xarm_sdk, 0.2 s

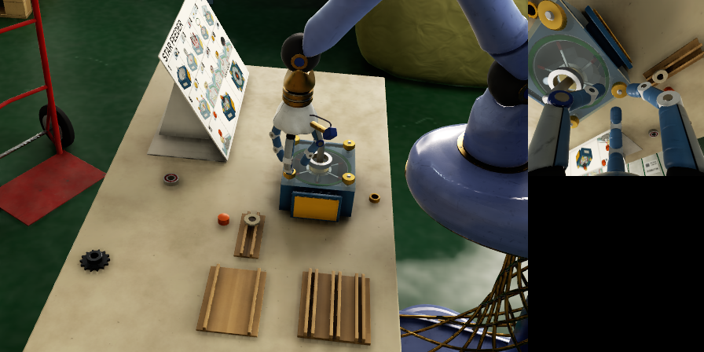R 458 134 119, 0 0 -100, 84 55 0, 35, tips 0 -26 147, 22 12 146, -22 13 147. Base. Camera 187 1270 980, 22 -76 -61, -95 -31 4
arm.set_servo_cartesian([457.6, 134.4, 119.4, -179.8, 0.1, 123.3])
arm.set_gripper_position(209)
arm.move_thumb(0.0, -25.5, 146.7)
arm.move_index(22.0, 12.5, 146.4)
arm.move_middle(-22.1, 12.8, 146.5)
base.move(0.0, 0.0, 0.0)

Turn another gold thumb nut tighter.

arm.set_servo_cartesian([456.6, 138.8, 113.2, -180.0, -0.5, 126.3])
arm.set_gripper_position(211)
arm.move_thumb(0.0, -25.7, 146.8)
arm.move_index(21.8, 12.0, 146.5)
arm.move_middle(-22.5, 12.7, 146.8)
